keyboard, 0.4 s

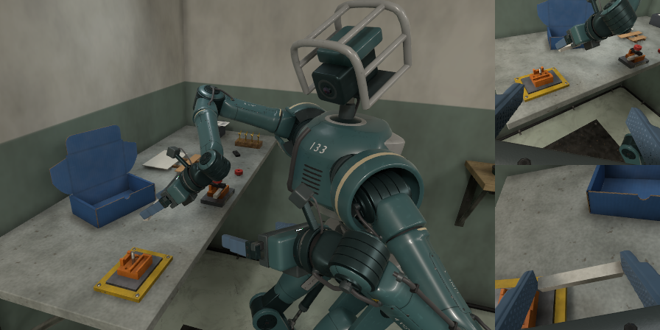R -229 456 781, -78 62 13, 16 -1 99, 89. L 29 349 504, -59 34 73, 80 14 59, 110. Base. Camera 585, 1 39 92, 100 -4 0

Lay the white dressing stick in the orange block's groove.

R> a5 r5 s58 q6 x12
